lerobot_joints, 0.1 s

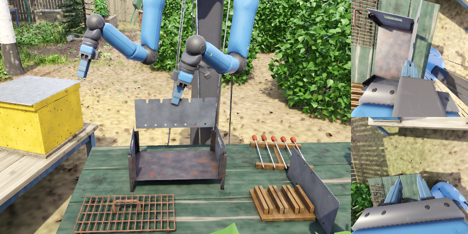R joints 25 2 127 0 -106 -140, 449 -387 340, 35 -16 -92, -86 -45 -25, 40. L joints -19 2 117 14 -104 -41, 439 37 282, 14 -30 -94, -91 -42 0, 2. Torso joints 832. Base. Camera 1462 450 687, -85 -34 -40, -38 93 1
{"right_j1.pos": 25.0, "right_j2.pos": 2.1, "right_j3.pos": 127.1, "right_j4.pos": 0.0, "right_j5.pos": -106.2, "right_j6.pos": -140.1, "right_grip.pos": 43, "left_j1.pos": -18.9, "left_j2.pos": 1.9, "left_j3.pos": 116.5, "left_j4.pos": 14.2, "left_j5.pos": -104.3, "left_j6.pos": -40.9, "left_grip.pos": 2, "t1.pos": 831.5, "forward.pos": 0.0, "left.pos": 0.0, "turn_left.pos": 0.0}

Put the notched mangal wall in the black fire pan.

{"right_j1.pos": 25.0, "right_j2.pos": 2.0, "right_j3.pos": 127.2, "right_j4.pos": 0.0, "right_j5.pos": -106.2, "right_j6.pos": -140.2, "right_grip.pos": 43, "left_j1.pos": -18.9, "left_j2.pos": 1.0, "left_j3.pos": 116.2, "left_j4.pos": 14.5, "left_j5.pos": -102.7, "left_j6.pos": -41.2, "left_grip.pos": 0, "t1.pos": 831.7, "forward.pos": -0.1, "left.pos": 0.1, "turn_left.pos": 0.0}
